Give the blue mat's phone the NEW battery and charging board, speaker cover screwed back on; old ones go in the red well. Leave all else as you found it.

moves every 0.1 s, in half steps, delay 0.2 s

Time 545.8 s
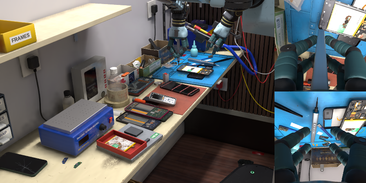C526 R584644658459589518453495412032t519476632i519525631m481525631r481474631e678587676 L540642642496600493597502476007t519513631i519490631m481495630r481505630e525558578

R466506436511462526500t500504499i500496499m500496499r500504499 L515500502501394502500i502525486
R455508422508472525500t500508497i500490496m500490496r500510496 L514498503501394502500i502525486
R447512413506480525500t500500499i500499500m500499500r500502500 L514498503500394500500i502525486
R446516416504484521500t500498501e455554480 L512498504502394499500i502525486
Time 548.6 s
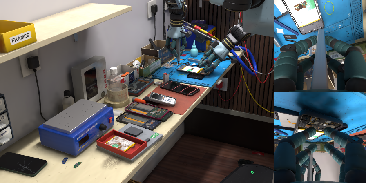C526 R570656634429570505493500400013t518485631i519514631m481515631r481485631e674601668 L540642650497600507421502438007t519513631i519490631m481495630r481505630e528549581

Ri500504502 Li502525486
Li502525486
L500504500i502525486
L496514505501500497500i502525486
Rt501499500i500505502 L494520506i502525486
L496522505i502525486
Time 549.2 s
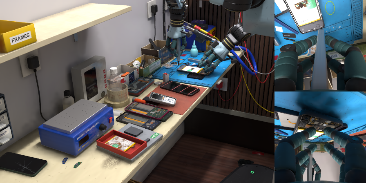C526 R570656634429570505493500400013t519485631i519514631m481515631r481485631e674601668 L540643650496600508423502436007t519513631i519490631m481495630r481505630e528548581

L498516501i502525486
Li503525486
Ri500506502 L500502500i503525486
Li503525486
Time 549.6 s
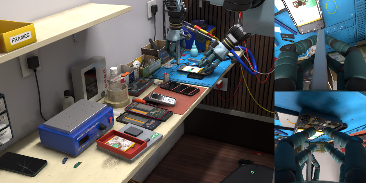C526 R570656634429570505493500400013t519485631i519514631m481515631r481485631e674601668 L539646651497600508423503436007t519513631i519490631m481495630r481505630e528551582

Li503525486
Rt501500501 Li503525486
Ri500507503 Li503525486
Li503525486
L501500497i503525486
L499502498i503525486
L499506498i503525486
Rt501499500 L499510498i503525486
L499514498i503525486
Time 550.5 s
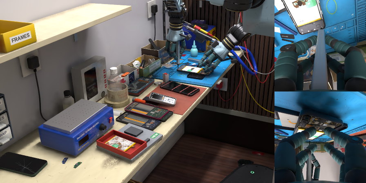C526 R570656634429570505493500400013t519486631i519514631m481515631r481485631e674601668 L539646651497600508423503436007t519513631i519490631m481495630r481505630e529552582

Rt501498500i500507502 L500512496i503525486
Li503525486
Rt501499501 Li503525486
Ri500508503 L499510498i503525486
